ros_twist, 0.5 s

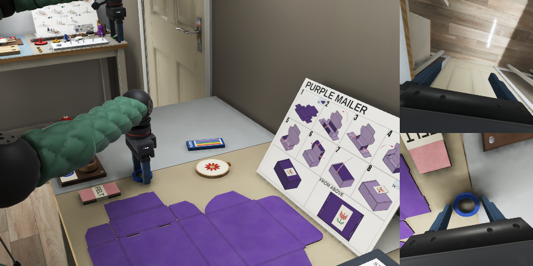R 632 -379 14, 0 0 -100, 0 100 0, 70. L 810 415 233, 0 0 -100, 0 100 0, 110. Base. Camera 321 -1417 647, 39 81 -43, 90 -44 -1

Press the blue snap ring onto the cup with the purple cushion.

right_twist: {linear: {x: -0.001, y: 0.001, z: 0.015}, angular: {x: 0.00, y: 0.00, z: 0.00}}
right_gripper: {position: 0.046}
left_twist: {linear: {x: 0.000, y: 0.000, z: 0.000}, angular: {x: 0.00, y: 0.00, z: 0.00}}
left_gripper: {position: 0.110}
cmd_vel: {linear: {x: 0.000, y: 0.000}, angular: {z: 0.000}}
